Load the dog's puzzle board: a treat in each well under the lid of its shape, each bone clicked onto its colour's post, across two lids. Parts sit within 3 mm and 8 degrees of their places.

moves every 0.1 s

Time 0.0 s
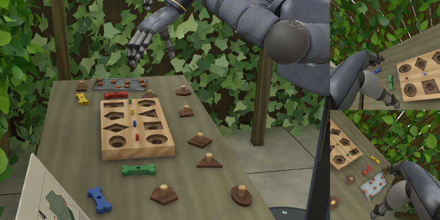C524 R500567639500600500408500460096t515488623i521606624m504606625r487607622l472604602e565573690 L493580520500600500592500540096t515512623i521394624m504394625r487393622l472396602e567557472

hold
hold
Re502499501 Le500499499
R500501500e504497501 L500501500e500497499
Re505496501 Le500496498
Re506495502 Le501495497
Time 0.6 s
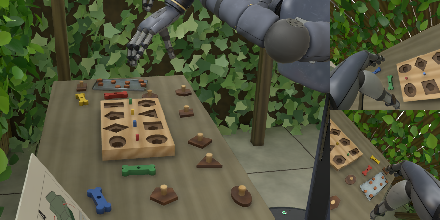C524 R500568640500600500408500460096t515488623i521606624m504606625r487607622l472604602e566572690 L493580520500600500592500540096t515512623i521394624m504394625r487393622l472396602e567556471

Re507494502 Le501494497
Re508493502 Le501493497
Re508492501 Le501492497
Re510491502 Le501492497
Re510490502 Le501491497
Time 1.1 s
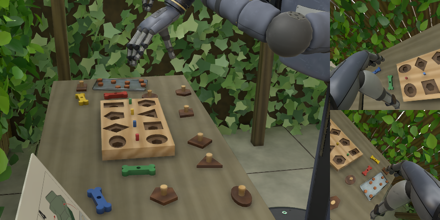C524 R500568639500600500408500460096t515488623i521606624m504606625r487607622l472604602e570567691 L493580520500600500592500540096t515512623i521394624m504394625r487393622l472396602e567551470

Re509490501 Le501492498
Re509490501 Le501491498
Re509489501 L500500500e501491498
R501500500e508490501 Le501492498
Re506492500 Le501494499
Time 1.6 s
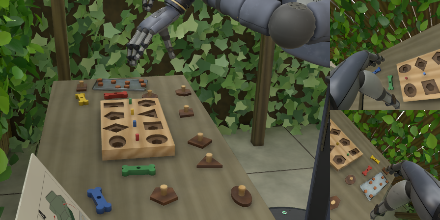C524 R500568639500600500408500460096t515488623i521606624m504606625r487607622l472604602e575562692 L493580520500600500592500540096t515512623i521394624m504394625r487393622l472396602e568547469

R500499500
Re502497500 L500499500e500497499
hold
hold
hold
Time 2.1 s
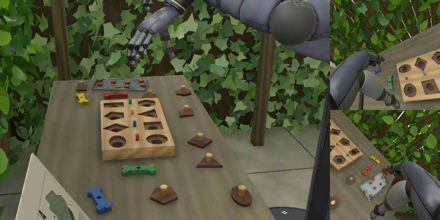C524 R500568640500600500408500460096t515488623i521606624m504606625r487607622l472604602e576560692 L493580520500600500592500540096t515512623i521394624m504394625r487393622l472396602e568545469

hold
hold
B507500500
B521500500
B534500500
B536500500
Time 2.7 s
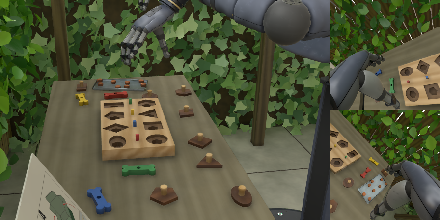C524 R494567637499600500408499460096t515488623i521606624m504606625r487607622l472604602e569560689 L487579518499600500592501540096t515512623i521394624m504394625r487393622l472396602e561545466

B528500500
hold
hold
hold
L507495502
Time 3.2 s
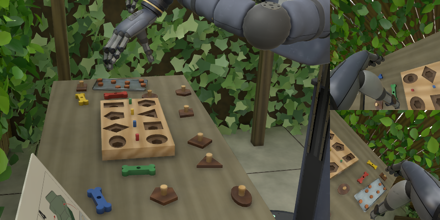C524 R487567634500600500408500460096t515488623i521606624m504606625r487607622l472604602e562560686 L480579515500600500592500540096t515512623i521394624m504394625r487393622l472396602e554545463

hold
hold
hold
hold
hold
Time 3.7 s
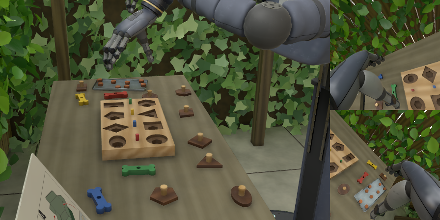C524 R486568633500600500408500460096t515488623i521606624m504606625r487607622l472604602e562560686 L479580514500600500592500540096t515512623i521394624m504394625r487393622l472396602e554545463

R502499500
hold
Ri499500500m500491500r500498500
Ri497500500m500470494r500475500l501490505
Ri495500500m501447474r501445484l504460505
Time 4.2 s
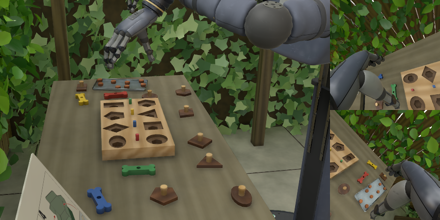C524 R486568633500600500408500460096t515488623i520606624m504595625r487600622l472603603e562560686 L479580514500600500592500540096t515512623i521394624m504394625r487393622l472396602e554545463

Ri495500500m502449453r502440459l507438484
Rm502469457r503461446l506447457
R499500500r501487461l503474456
Rr501499483l500497472
Rm500500497r500500495l500501493
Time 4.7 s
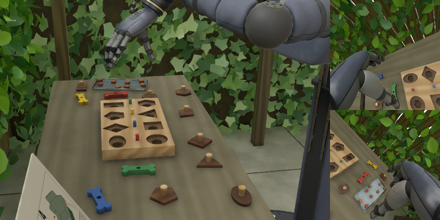C524 R486567634500600500408500460072t515488623i515605624m506544576r490540568l478538564e562560686 L480580514500600500592500540096t515512623i521394624m504394625r487393622l472396602e554545463

Rm500500499l501500498
R499502500500501500500r500500499l501500498
R496506501500503499500
R493511503499507498500e499504499
R490517505499510498500e498507498
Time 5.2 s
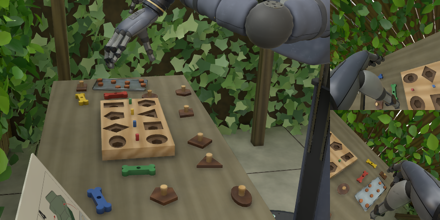C524 R485570634501600499406501465072t515488623i515605624m506544575r490540566l479539560e562561686 L480580514500600500592500540096t515512623i521394624m504394625r487393622l472396602e554545463

R487523506499513497500e497509497
R485528506499515497500e497509497
R484532506499516497500e496510496
R484536506499517498500e497511496
R484538506500518499500e496513495
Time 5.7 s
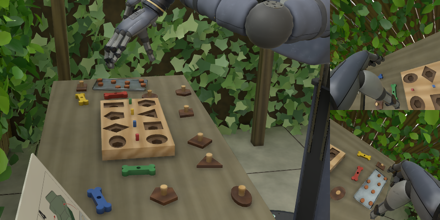C524 R477586638506600496400506492072t515488623i515605624m506544575r490540566l479539560e560566684 L480580514500600500592500540096t515512623i521394624m504394625r487393622l472396602e554545463

R485539505501518499500e494513494
R486539503501517500500e493513493
R487538501502515501500e494513493
R489536500502514502500e494511493
R491533499502512502500e494509494
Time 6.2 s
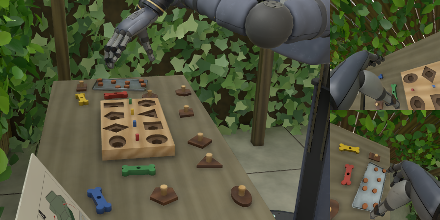C524 R469607639505600497403506523072t515488623i515605624m506544575r490540566l479539560e556572680 L480580514500600500592500540096t515512623i521394624m504394625r487393622l472396602e554545463

R493529498502510503500e494509494
R494524497502508503500
R495519497502505502500
R497513497502503502500
R498508498501502502500
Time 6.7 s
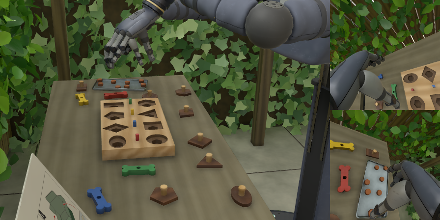C524 R466619638501600500407501536072t515488623i515605624m506544575r490540566l479539560e554576678 L480580514500600500592500540096t515512623i521394624m504394625r487393622l472396602e554545463

hold
R500501500
hold
hold
hold
R501508500t500505502i500489502
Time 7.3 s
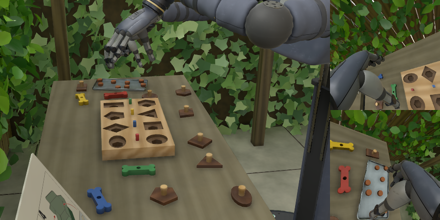C524 R465621638500600500407500536072t515488623i515605624m506544575r490540566l479539560e554577677 L480580514500600500592500540096t515512623i521394624m504394625r487393622l472396602e554545463

R501516499500501500500t500512502i500483502
R501522499t500511501i500484501e502507497
R500523500t500512500i500489500
R500520500t500509500i500489500
R500513500t500511500i500488500
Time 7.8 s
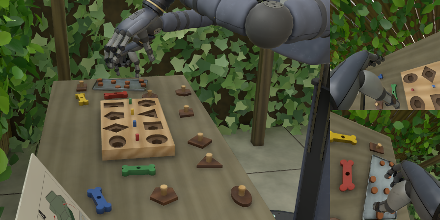C524 R465632638500600500407500537043t515505625i515582626m506544575r490540566l479539560e555581676 L480580514500600500592500540096t515512623i521394624m504394625r487393622l472396602e554545463

R500506500t500511500i500489500
Rt500510500i500489500
Rt500510500i500495500
Rt500509500i500496500
Rt500499500
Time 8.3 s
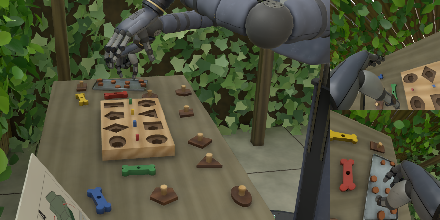C524 R465633638500600500407500537023t515520625i515571626m506543574r490540566l479539560e555582675 L480580514500600500592500540096t515512623i521394624m504394625r487393622l472396602e554545463

Rt500503499i500494499m500500498r500500499l500501498
R500501500i500499500m500500499r500500501l500500499
R500509500t500507499i500496499r500500499l500500499
R499517500t500502500i500502500m500500501r500500501l500500501
R499519500t500501500i500498499
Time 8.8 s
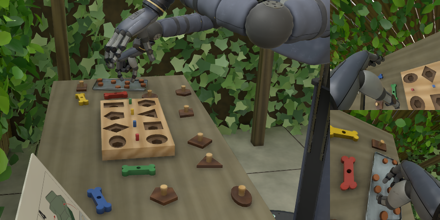C524 R465637638500600500407500537018t515523624i515568625m506543574r490540566l479539559e555584674 L480580514500600500592500540096t515512623i521394624m504394625r487393622l472396602e554545463

R500517500t500504500i500493499m500500499r500500498l500500499
R501512499t500504500i500497500m500500501r499500500l501500500
R500508500i500498501m500500501r500500501
Rt500503500i500499501r500500501l500500501
Rt500503500i500497500
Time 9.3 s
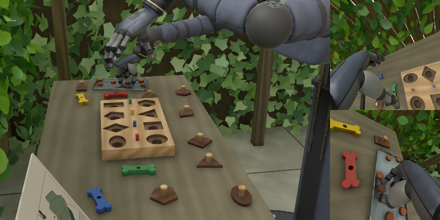C524 R465642638500600500407500537012t515527624i516564625m506543574r490540566l479539560e556587673 L480580514500600500592500540096t515512623i521394624m504394625r487393622l472396602e554545463

Rt500503500i500495500
Rt500503500i500495500
Rt500504500i500498500
Rt500503500i500497499m500500499
R501499499t500507498i501493497m500500497r500500498l501500498
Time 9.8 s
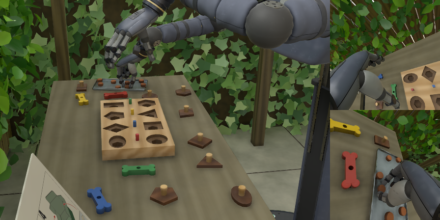C524 R465642638500600500407500537008t515529624i515561626m506543574r490540566l478539560e556586673 L480580514500600500592500540096t515512623i521394624m504394625r487393622l472396602e554545463

R500491498500499500500t501510497i502489496r500500497
R499483495500497500500m500500497r500500497l501501497
R498478482500492500500t501512497i502490497m500500497r500500497
R497478467500487500500m500500497r500500497l501500497
R496483454500484500500t501511497m500500497r500500497l500500498
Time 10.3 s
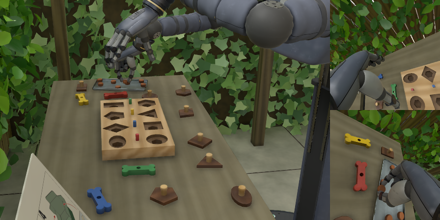C524 R464633628500600500403500523006t515531624i516560625m506544569r490540561l479540556e553584673 L480580514500600500592500540096t515512623i521394624m504394625r487393622l472396602e554545463

R495488447500482500500m500500497r500500497l500500498
R495493444500482500500m500500497r500501497l500500498
R495497444499482500500
R495499444499482500500m500500497r500501498l500501498
R495500445499482500500
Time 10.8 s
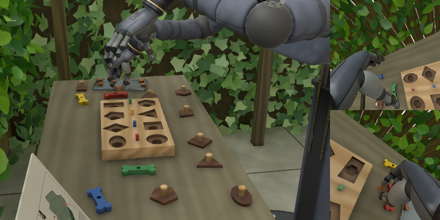C524 R461630600500600500400500493006t515531624i516560625m507544566r490541558l479540553e541591661 L480580514500600500592500540096t515512623i521394624m504394625r487393622l472396602e554545463

R496502448500483500500
R496504454500484500500m500501498r500501499l500501499
R497508466499488500500
R498512478499494501500
R500514490r499501499
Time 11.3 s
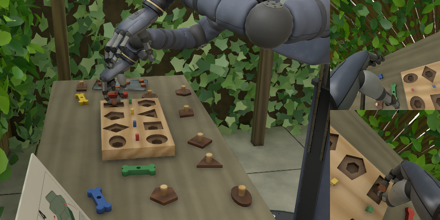C524 R459635578500600500405500469007t515531624i516560625m507545563r490542557l478541552e534597648 L480580514500600500592500540096t515512623i521394624m504394625r487393622l472396602e554545463

R500511497
R500506501500500500500
hold
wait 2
R499500500t501505499i501495499
Rt500501500i500499500
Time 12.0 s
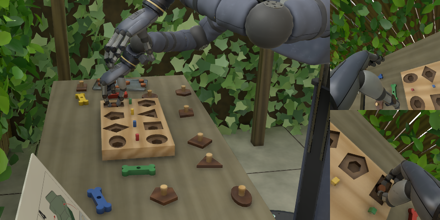C524 R459637578500600500405500469007t515531624i516560625m507545563r490542556l478542551e534598647 L480580514500600500592500540096t515512623i521394624m504394625r487393622l472396602e554545463

Rt500498500i500501500
Rt500497500i500502500
Rt500497500i500503500
hold
Ri499503500m500499504r500498502l500499502
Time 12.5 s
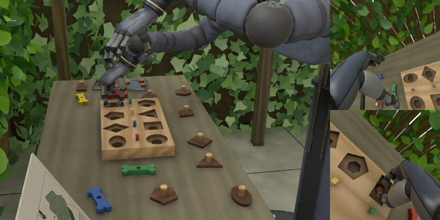C524 R458637578500600500405500469012t515527624i516564626m507545563r490542556l478542551e534598647 L480580514500600500592500540096t515512623i521394624m504394625r487393622l472396602e554545463

Ri499503500m500498507r500498506l500499504
Rm500499509l500499503
R499499500499500501500l501499505
R498497499497500507500m500501504r500500502
R497495499496500513500t500496500i500504500r500500502l501499503
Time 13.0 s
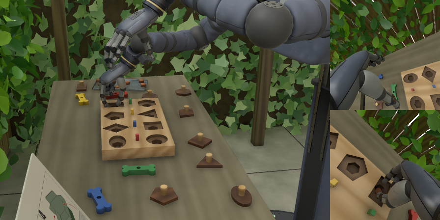C524 R458637578496600498405495469013t515527624i516567626m507543572r490540562l478540557e535598648 L480580514500600500592500540096t515512623i521394624m504394625r487393622l472396602e554545463

R498495498495500516500m500500502r500500502
R498497498494500517500t500497500r500500502l500500501e518506510
R498500498494500517500r500500502l500500501
R498502499494500516500
R499504499496500510500
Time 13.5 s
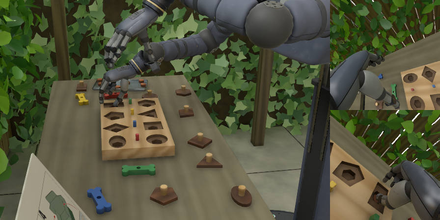C524 R455635577466593489411464471019t515523624i516571626m507543574r490540565l478539559e546603651 L480580514500600500592500540096t515512623i521394624m504394625r487393622l472396602e554545463

R499505500r500500501
R498504500
R497503500
R496502499
R495502499501500499500t499497501
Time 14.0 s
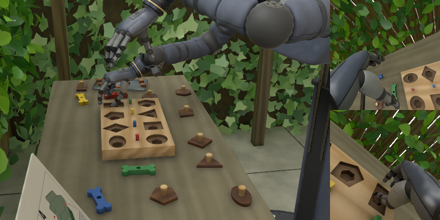C524 R454636577463592487413461471017t515525624i516571626m507543574r490540566l478539559e547604650 L480580514500600500592500540096t515512623i521394624m504394625r487393622l472396602e554545463

R496500499502500495500
R499498500503500491500t499497501
R508494503504500487500t499497501
R517490505505500485500t500499500
R514492504504499490500t500501500
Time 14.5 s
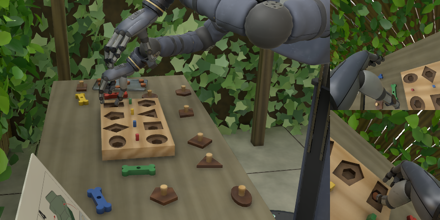C524 R457634578480598493407479470020t514522625i516571626m507543574r490540566l478539559e540599652 L479580514500600500592500540096t515512623i521394624m504394625r487393622l472396602e554545463

R506497501
R501500500
hold
hold
hold
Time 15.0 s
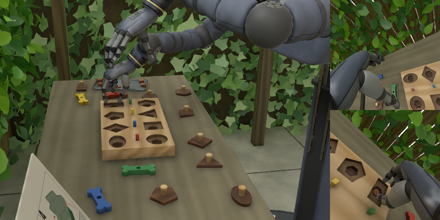C524 R459633578483598494407482468019t515523625i516571626m507543574r490540566l478539559e539598652 L480580514500600500592500540096t515512623i521394624m504394625r487393622l472396602e554545463

R500493503500501500500
R499487508500502499500t500501500i499499500
R498486521500503498500
R498489533501504497500
R498492543501505496500
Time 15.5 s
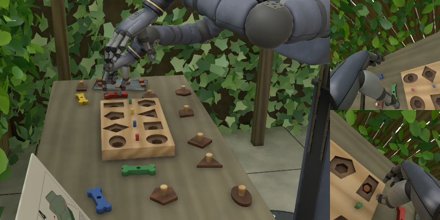C524 R458628587485599495405485473018t515524625i515570626m507543574r490540566l478539559e540593658 L480580514500600500592500540096t515512623i521394624m504394625r487393622l472396602e554545463

R498495549501505496500
R498498551501505496500
R497500551501505497500
R497501550501506497500e510467526
R497502549501506496500e509466523
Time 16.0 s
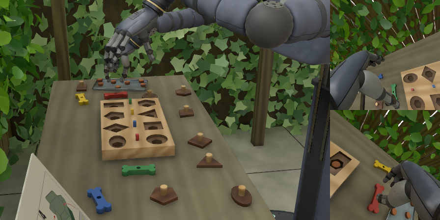C524 R457627614492600498402491482018t515524625i515570626m507543574r490540566l478539559e546578673 L480580514500600500592500540096t515512623i521394624m504394625r487393622l472396602e554545463

R497503546501505496500e508472517
R498505540501505496500e506478512
R499508532501505496500
R499509524501505497500
R499509515501504498500
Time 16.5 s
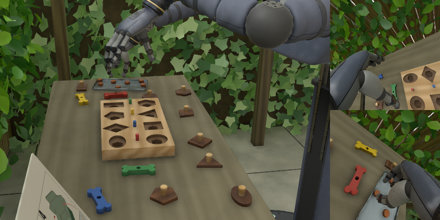C524 R457631634498600499400498491018t515524625i515570626m507543574r490540566l478539559e549567679 L480580514500600500592500540096t515512623i521394624m504394625r487393622l472396602e554545463

R499509507501503498500
R500505502
hold
hold
R501509500
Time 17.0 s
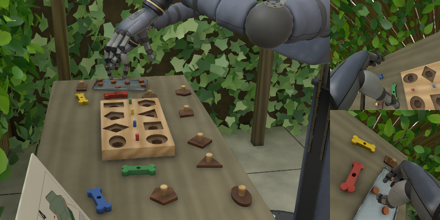C524 R457633636500600500400500494018t515524625i515570626m507543574r490540566l478539559e549569679 L480580514500600500592500540096t515512623i521394624m504394625r487393622l472396602e554545463

R502518500
R501520500
R500516500t500506500i500494500
R500511500t500507500i500493500
R501507500i501493500
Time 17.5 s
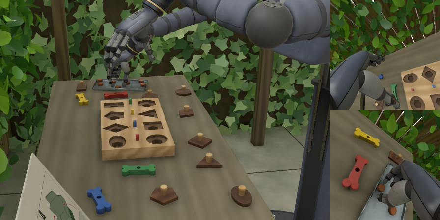C524 R457642636500600500400500494012t515528625i515566626m507543574r490540566l478539559e549575677 L480580514500600500592500540096t515512623i521394624m504394625r487393622l472396602e554545463

R501504500t500506499i501493499
Rt500506500i501493500
Rt500505499i500495499
Rt501508497i501491497m500500498r500500498l501500499
R500500500t501513495i502488495m500500497r500500497l501500497
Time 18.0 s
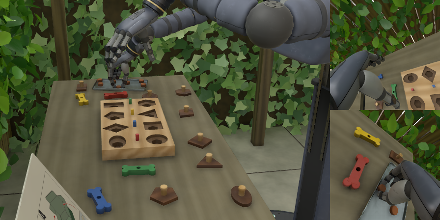C524 R457642636500600500400500494007t515531625i515562626m507543574r490540566l478539559e550575676 L480580514500600500592500540096t515512623i521394624m504394625r487393622l472396602e554545463

R500493499m500500497
R502485497500499500500t501513496i502488496m500500497r500500497
R507479488500497500500m500500497r500500497l501501498
R513478477500495500500t501512497m500500497l501501498
R518481467500493500500m500500497r500500497l500501498
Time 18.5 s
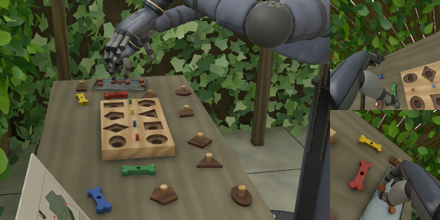C524 R460635631500600500401500490006t515532624i515561625m507544569r490540561l479540555e549570678 L480580514500600500592500540096t515512623i521394624m504394625r487393622l472396602e554545463

R523488460500492500500
R524492456499492500500m500500497r500501497l500500498
R524496456499492500500
R524498456500492500500m500500497r500501498l500501498
R525499456500492500500
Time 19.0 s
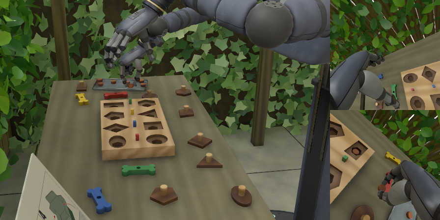C524 R472631608500600500403500475006t515532624i515561625m507544565r490541558l479541553e549576675 L480580514500600500592500540096t515512623i521394624m504394625r487393622l472396602e554545463

R524500456500492499500
R524501457500492499500m500501499r500501499l500501499
R521502461499492500500
R518504467499493500500
R513509477r499501499
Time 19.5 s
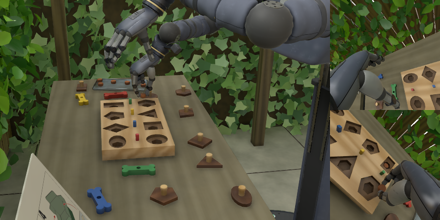C524 R484632586500600500408500462006t515532624i515561625m507545563r490542557l478542551e546589666 L480580514500600500592500540096t515512623i521394624m504394625r487393622l472396602e554545463

R508514486500498500500
R504513494
R501510498
R500505500
hold
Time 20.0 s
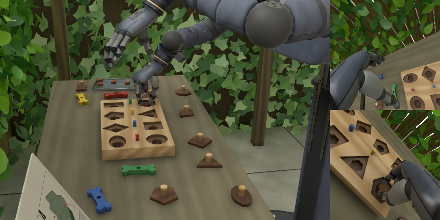C524 R486637582500600500408500460006t515532624i515561625m507545563r489542556l478542551e547593663 L480580514500600500592500540096t515512623i521394624m504394625r487393622l472396602e554545463

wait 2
Rt501506498i501494498
Rt499500500i500499500
Rt500498500i500502500
Rt500497500i500503500
Rt501497500i500504500
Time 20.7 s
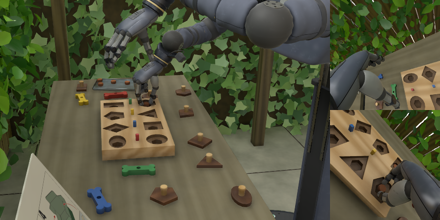C524 R486637582500600500408500460010t515529625i515563625m507545563r489542556l478542551e547593663 L480580514500600500592500540096t515512623i521394624m504394625r487393622l472396602e554545463

Rt500497500
Rm500499504r500498503l500500502
Rm499500506r500498506l501498505
Rm499500506r501498506l501496505
Rm500498504r500500503l501498505
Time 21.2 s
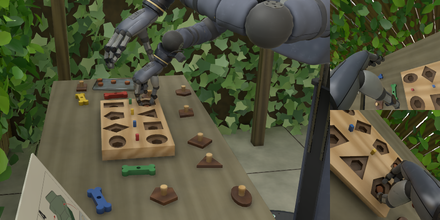C524 R486637582500600500408500460014t515527625i515567626m506544568r490540561l478540555e547593663 L480580514500600500592500540096t515512623i521394624m504394625r487393622l472396602e554545463

Rm500499504r500500502l500500502
Rm500499504r500500502l500500502
Rm500501503l500500502
R500496500r500500502
R500488501m500501501r500500502
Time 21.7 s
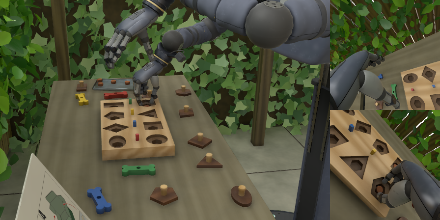C524 R486637582500600500408500460014t515527625i515567626m507543573r490540564l478539559e547593663 L480580514500600500592500540096t515512623i521394624m504394625r487393622l472396602e554545463

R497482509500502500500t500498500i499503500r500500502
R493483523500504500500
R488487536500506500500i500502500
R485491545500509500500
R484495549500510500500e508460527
